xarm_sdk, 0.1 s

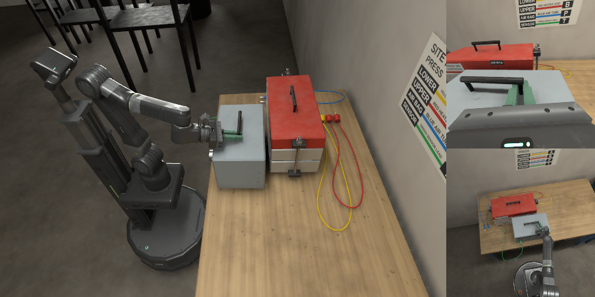R 523 -54 1068, 95 17 -27, 18 -98 0, 10. Base. Camera 606 -784 1800, -14 66 -73, 99 10 -10
arm.set_servo_cartesian([522.7, -54.3, 1068.2, -180.0, -74.5, 10.4])
arm.set_gripper_position(75)
base.move(0.0, 0.0, 0.0)

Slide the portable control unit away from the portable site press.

arm.set_servo_cartesian([515.3, -49.5, 1075.2, -179.3, -75.4, 10.6])
arm.set_gripper_position(1)
base.move(0.0, -0.1, 0.0)
